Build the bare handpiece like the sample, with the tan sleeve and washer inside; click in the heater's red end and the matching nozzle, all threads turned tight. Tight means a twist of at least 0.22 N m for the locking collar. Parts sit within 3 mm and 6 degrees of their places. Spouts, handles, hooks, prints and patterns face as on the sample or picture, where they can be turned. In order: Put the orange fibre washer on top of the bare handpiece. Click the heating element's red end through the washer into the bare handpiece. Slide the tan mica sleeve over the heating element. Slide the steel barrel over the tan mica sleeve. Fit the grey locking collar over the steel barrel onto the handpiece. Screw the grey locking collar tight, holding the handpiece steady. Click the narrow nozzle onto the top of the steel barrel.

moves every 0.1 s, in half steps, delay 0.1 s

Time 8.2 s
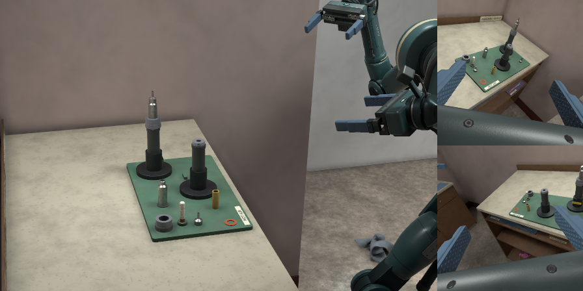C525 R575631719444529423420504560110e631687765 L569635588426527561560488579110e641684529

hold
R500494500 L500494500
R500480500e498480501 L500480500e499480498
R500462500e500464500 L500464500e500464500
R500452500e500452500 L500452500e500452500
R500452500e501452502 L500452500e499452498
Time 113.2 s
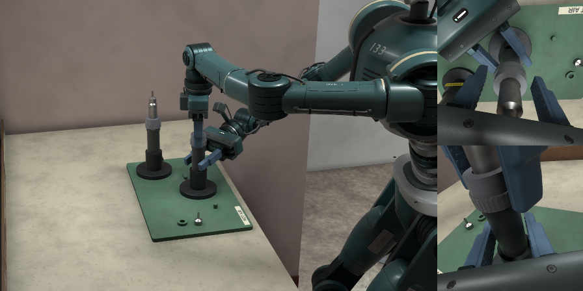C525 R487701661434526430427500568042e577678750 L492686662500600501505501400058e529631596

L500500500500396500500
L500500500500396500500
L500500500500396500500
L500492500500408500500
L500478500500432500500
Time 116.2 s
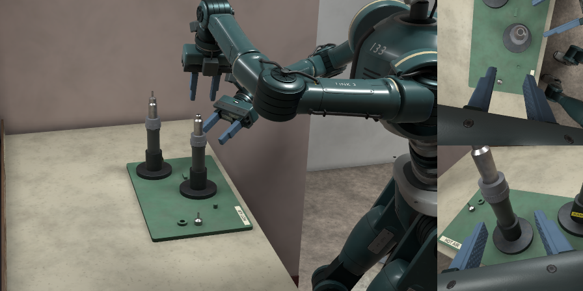C525 R498687679437545437430500571062e586665765 L494651644487596524598508520036e531620566

R472430558516504483500e474446515 L505572436522476509500
R480444547514504487500 L505588445524476509500
R488460536511502490500 L503594454524476509500
R494480520506502495500 L502598462525474510500
R497494508 L500600467525474510500
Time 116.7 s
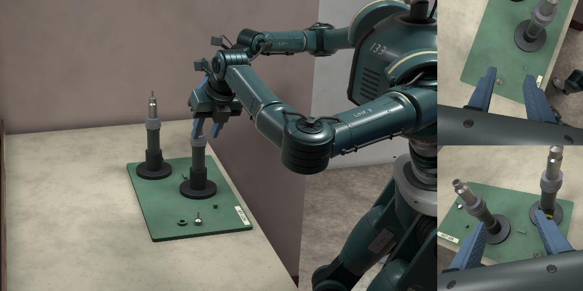C525 R493670692442561446433500574062e580652769 L495670628473588539590509542036e543635541

L499600470525476510500
L496600473525476510500
L496600478524474509500
L494596483524476509500
L493578490519480508500
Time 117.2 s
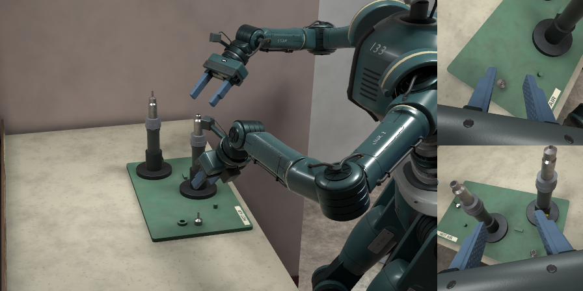C525 R493670693442562447433500574062e580651769 L494696621456575549577505563036e558650530

L494556496514486507500
L496530500
hold
hold
hold
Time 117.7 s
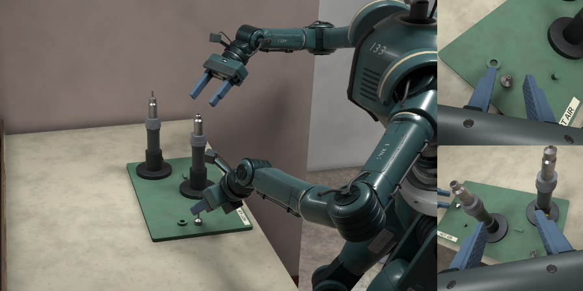C525 R493670693442562447433500574062e580651769 L493709619447568551570501571036e564659530

hold
hold
L500498500
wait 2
L500500500
hold
L498504501500500500490
L495520504
L492538511
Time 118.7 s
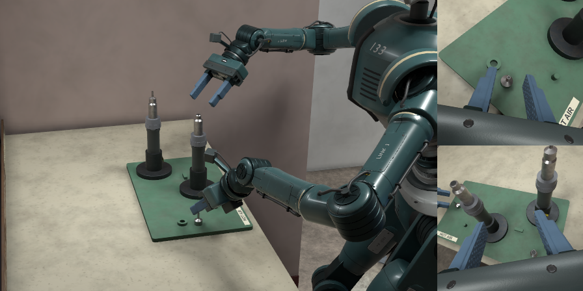C525 R493670693442562447433500574062e580651769 L493709619447568551570501571032e564659530

L490544511
L491542509
L495526504
hold
hold
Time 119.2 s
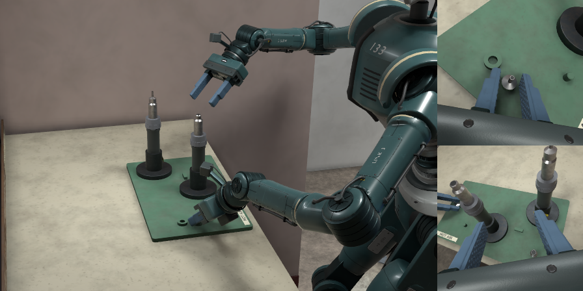C525 R493670693442562447433500574062e580651769 L491718621448568551571501571026e563664534

L500500500500500500474
L500500500
hold
hold
hold
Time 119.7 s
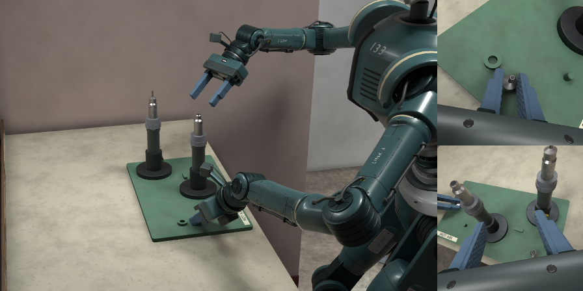C525 R493670693442562447433500574062e580651769 L491718621448568551571501571018e563664534

hold
L500474500
L499446503e492474488
L499418507e486464489
L500404513e482462491
L498394523e476464500
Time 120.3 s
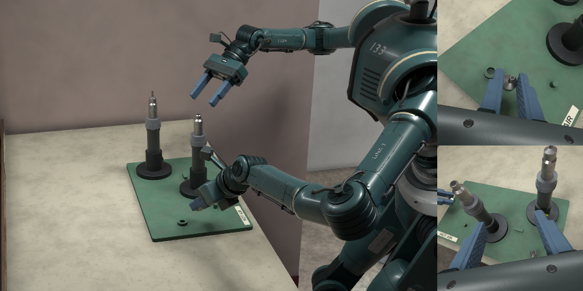C525 R493670693442562447433500574062e580651769 L491706622447568551570501571018e561660532

L497396532e468468511
L498398543e461472521
L500402551e455474530
L499406558e450472539
L498412565e446474550
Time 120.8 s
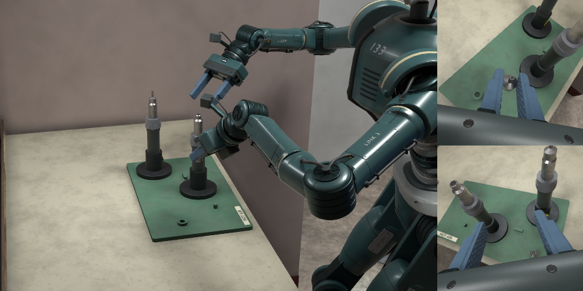C525 R493670693442562447433500574062e580651769 L491679633448568552571500571018e552651536

L496420575e443476562
L496428581e443472571
L496442586503500501500e448474578
L496460586e455478579
L498486570e469490566
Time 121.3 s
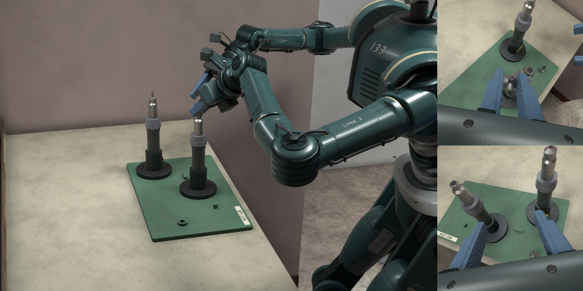C525 R493670693442562448433500574062e580651769 L490661653448567552571500571018e538644553

R500498500 L499508549e484504545
L499524525
L501528511
L499518503
hold
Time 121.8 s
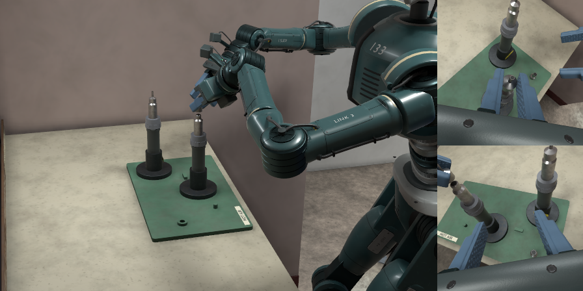C525 R493670693442562447433500574062e580651769 L490664663448567553571500571018e534645563

hold
hold
L500504500497500499500
L500510500
L500514500
L500514500
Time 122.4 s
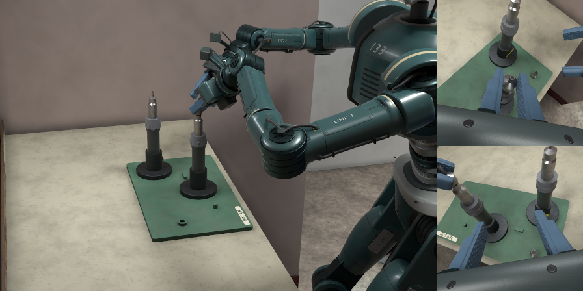C525 R493670693442562447433500574062e580651769 L490665663448568552571500571018e534646563

L500512500
L502514499
L502514499
hold
L499512498
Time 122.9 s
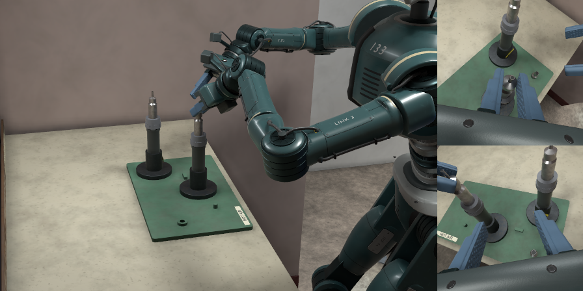C525 R493669693442562447433500574062e580651769 L490667663447567552571500571018e535647563

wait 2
L499516498496498497500
L501522497496498495500
L501526497
L501530497
L501534497495500494500
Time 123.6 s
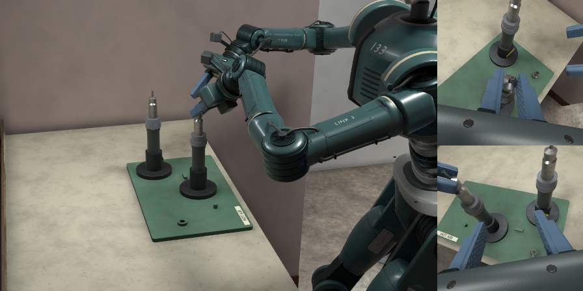C525 R493669693442562447433500574062e580651769 L490667663447567552570501571018e535647563

L501538497
hold
hold
hold
hold
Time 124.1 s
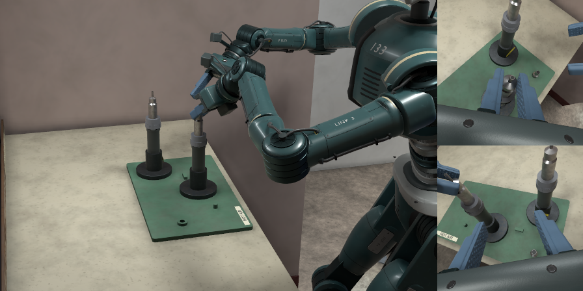C525 R493669693442562447433500574062e580651769 L490668663447567552570501571018e535648563

L501522497
L499516498497500495500
L499510498498500496500
L499504498499500498522
hold
L498498501
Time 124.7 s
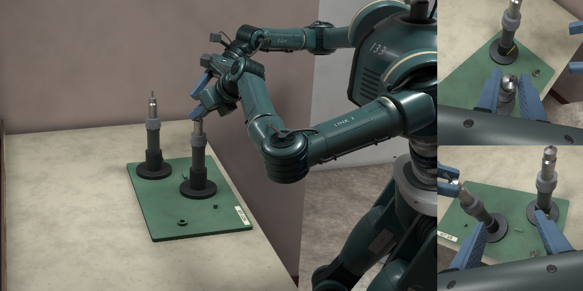C525 R493670693442562447433500574062e580651769 L490669663448568552570500571028e535648563

hold
hold
hold
L513484490500500500510
L526466476
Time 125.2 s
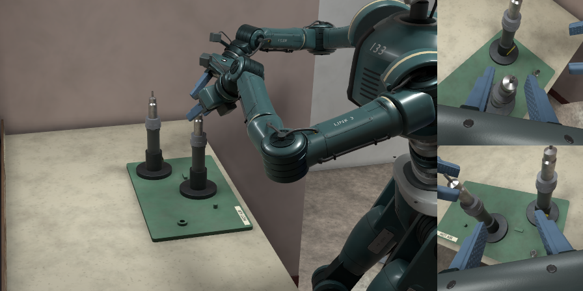C525 R493669693442562447433500574062e580651769 L490668663448568551570500571040e535648563

L539446462
L547436454
L550430452
L547434454
L538446462
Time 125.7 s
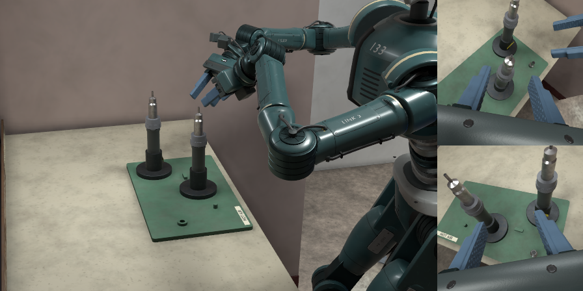C525 R493669693442562447433500574062e580651769 L501653652448568552570500571050e537642554

L527460474
L516480486
hold
hold
hold
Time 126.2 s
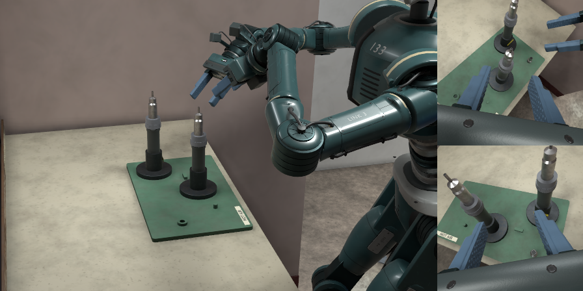C525 R493670693442562447433500574062e580651769 L506646647448568552570500571050e538637549

hold
hold
hold
hold
hold
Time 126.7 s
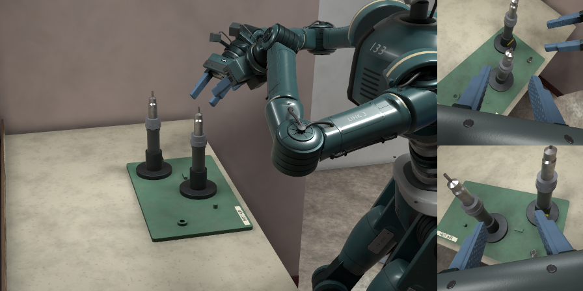C525 R493670693442562447433500574062e580651769 L506646647448568552570500571050e538637549

hold
hold
hold
hold
hold
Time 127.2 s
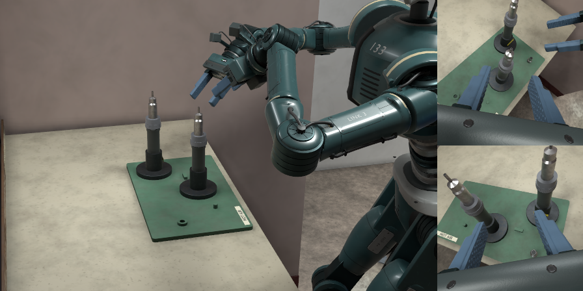C525 R493670693442562447433500574062e580651769 L506646647448568552570500571050e538637549

done
